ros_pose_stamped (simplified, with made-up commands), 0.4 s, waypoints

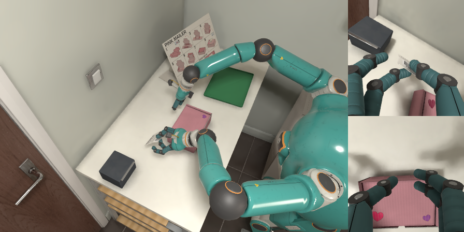R 667 -37 947, 27 0 -96, 0 -100 0, 26, tips 0 -22 146, 12 21 146, -12 21 146. L 633 209 995, 84 4 -55, 27 -90 34, 14, tips 0 14 146, 12 -37 147, -12 3 140. Base. Camera 321 694 1880, 28 -56 -78, -90 -45 0
right_pose: {position: {x: 0.6665, y: -0.0371, z: 0.9468}, orientation: {x: -0.991, y: 0.001, z: -0.137, w: 0.000}}
right_gripper: {position: 0.0259}
right_thumb: {thumb_x: 0.0000, thumb_y: -0.0223, thumb_z: 0.1456}
right_index: {index_x: 0.0115, index_y: 0.0207, index_z: 0.1464}
right_middle: {middle_x: -0.0115, middle_y: 0.0208, middle_z: 0.1465}
left_pose: {position: {x: 0.6326, y: 0.2088, z: 0.9950}, orientation: {x: 0.855, y: 0.205, z: 0.468, w: 0.089}}
left_gripper: {position: 0.0145}
left_thumb: {thumb_x: 0.0000, thumb_y: 0.0143, thumb_z: 0.1459}
left_index: {index_x: 0.0115, index_y: -0.0373, index_z: 0.1465}
left_middle: {middle_x: -0.0115, middle_y: 0.0027, middle_z: 0.1402}
base: {forward: 0.0000, left: 0.0000, turn_left: 0.000}

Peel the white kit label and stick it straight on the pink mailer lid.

right_pose: {position: {x: 0.6664, y: -0.0371, z: 0.9471}, orientation: {x: -0.991, y: 0.001, z: -0.137, w: 0.000}}
right_gripper: {position: 0.0265}
right_thumb: {thumb_x: 0.0000, thumb_y: -0.0226, thumb_z: 0.1456}
right_index: {index_x: 0.0115, index_y: 0.0211, index_z: 0.1464}
right_middle: {middle_x: -0.0115, middle_y: 0.0212, middle_z: 0.1466}
left_pose: {position: {x: 0.5823, y: 0.1127, z: 0.9926}, orientation: {x: 0.845, y: 0.172, z: 0.501, w: 0.068}}
left_gripper: {position: 0.0143}
left_thumb: {thumb_x: 0.0000, thumb_y: 0.0136, thumb_z: 0.1454}
left_index: {index_x: 0.0115, index_y: -0.0376, index_z: 0.1465}
left_middle: {middle_x: -0.0115, middle_y: 0.0033, middle_z: 0.1400}
